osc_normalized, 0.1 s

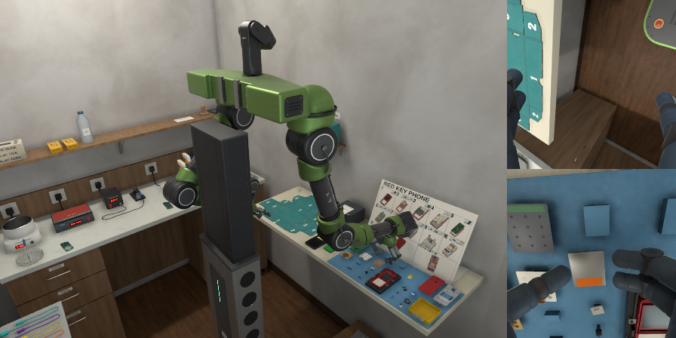R 513 -217 922, 0 3 -100, 7 -100 -3, 36, tips 0 -27 130, 12 26 131, -12 26 131. L 160 232 1010, 45 6 -89, -88 -13 -45, 126, tips 0 75 145, 12 -74 147, -12 -74 147. Base. Camera -585 -946 1931, 49 77 -41, 83 -55 -6

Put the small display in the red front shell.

[-0.003, 0.002, -0.026, 0.004, 0.001, 0.003, 0.43, 0.000, 0.000, 0.000, 0.000, 0.000, 0.000, 0.000, 0.000, 0.000, 0.000, 0.000, 0.000, 0.000, 0.000, 0.000, -1.00, 0.000, 0.000, 0.000, 0.000, 0.000, 0.000, 0.000, 0.000, 0.000, 0.000, 0.000, 0.000]
